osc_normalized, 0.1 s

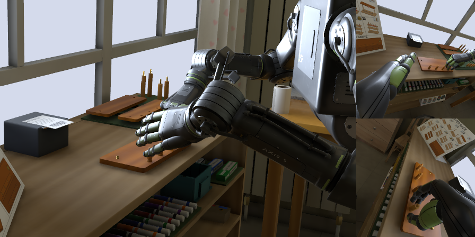R 357 -204 34, 5 5 -100, 57 82 7, 24, tips 15 27 124, 24 66 126, 6 67 125, -10 41 63, -21 39 56. L 336 202 158, -34 -75 -57, -93 37 7, 30, tips 56 -104 75, 26 -144 96, 5 -154 102, -17 -144 97, -39 -121 88. Base. Camera 372 1247 469, 0 -97 -26, -100 -1 6

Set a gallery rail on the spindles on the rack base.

[0.001, 0.000, 0.014, 0.000, 0.000, 0.000, 0.48, 0.000, 0.000, 0.000, 0.000, 0.000, 0.000, 0.000, 0.000, 0.000, 0.000, 0.000, 0.000, 0.000, 0.000, 0.000, 0.000, 0.000, 0.000, 0.000, 0.000, 0.000, 0.39, 0.000, 0.000, 0.000, 0.000, 0.000, 0.000, 0.000, 0.000, 0.000, 0.000, 0.000, 0.000, 0.000, 0.000, 0.000, 0.000, 0.000, 0.000]
